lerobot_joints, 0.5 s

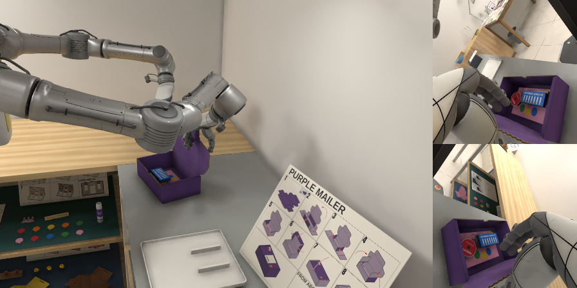R joints 66 32 -54 69 109 -80 -97, 693 -64 195, 17 21 -96, -68 73 4, 59, tips 12 14 134, 25 88 136, 7 88 136, -11 89 132. L joints 64 49 -61 77 119 -74 -100, 677 190 195, 19 -19 -96, 59 81 -5, 59, tips 12 -13 134, 25 -88 135, 7 -88 135, -11 -90 132. Torso joints 834. Base. Camera 130 -1231 817, 43 80 -43, 89 -46 3
{"right_j1.pos": 65.8, "right_j2.pos": 32.3, "right_j3.pos": -54.3, "right_j4.pos": 68.5, "right_j5.pos": 109.2, "right_j6.pos": -80.1, "right_j7.pos": -96.6, "right_grip.pos": 57, "right_thumb_x.pos": 12.5, "right_thumb_y.pos": 13.5, "right_thumb_z.pos": 134.5, "right_index_x.pos": 25.0, "right_index_y.pos": 88.2, "right_index_z.pos": 135.6, "right_middle_x.pos": 7.0, "right_middle_y.pos": 88.5, "right_middle_z.pos": 135.6, "right_ring_x.pos": -11.5, "right_ring_y.pos": 89.3, "right_ring_z.pos": 131.7, "left_j1.pos": 64.0, "left_j2.pos": 49.2, "left_j3.pos": -61.2, "left_j4.pos": 77.0, "left_j5.pos": 119.5, "left_j6.pos": -74.0, "left_j7.pos": -99.5, "left_grip.pos": 57, "left_thumb_x.pos": 12.5, "left_thumb_y.pos": -13.3, "left_thumb_z.pos": 134.0, "left_index_x.pos": 25.3, "left_index_y.pos": -88.0, "left_index_z.pos": 135.2, "left_middle_x.pos": 6.7, "left_middle_y.pos": -88.4, "left_middle_z.pos": 135.4, "left_ring_x.pos": -11.0, "left_ring_y.pos": -89.5, "left_ring_z.pos": 131.8, "t1.pos": 833.7, "forward.pos": 0.0, "left.pos": 0.0, "turn_left.pos": 0.0}

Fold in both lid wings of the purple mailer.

{"right_j1.pos": 60.0, "right_j2.pos": 35.8, "right_j3.pos": -53.2, "right_j4.pos": 77.4, "right_j5.pos": 106.4, "right_j6.pos": -68.2, "right_j7.pos": -86.6, "right_grip.pos": 57, "right_thumb_x.pos": 12.9, "right_thumb_y.pos": 13.1, "right_thumb_z.pos": 134.5, "right_index_x.pos": 25.0, "right_index_y.pos": 89.0, "right_index_z.pos": 135.6, "right_middle_x.pos": 6.9, "right_middle_y.pos": 88.8, "right_middle_z.pos": 135.6, "right_ring_x.pos": -11.5, "right_ring_y.pos": 89.6, "right_ring_z.pos": 131.7, "left_j1.pos": 59.5, "left_j2.pos": 52.8, "left_j3.pos": -61.3, "left_j4.pos": 83.9, "left_j5.pos": 119.3, "left_j6.pos": -60.5, "left_j7.pos": -92.0, "left_grip.pos": 57, "left_thumb_x.pos": 12.9, "left_thumb_y.pos": -13.0, "left_thumb_z.pos": 134.0, "left_index_x.pos": 25.3, "left_index_y.pos": -87.4, "left_index_z.pos": 135.2, "left_middle_x.pos": 6.7, "left_middle_y.pos": -89.2, "left_middle_z.pos": 135.4, "left_ring_x.pos": -11.0, "left_ring_y.pos": -89.7, "left_ring_z.pos": 131.8, "t1.pos": 833.9, "forward.pos": 0.3, "left.pos": 0.0, "turn_left.pos": 0.0}
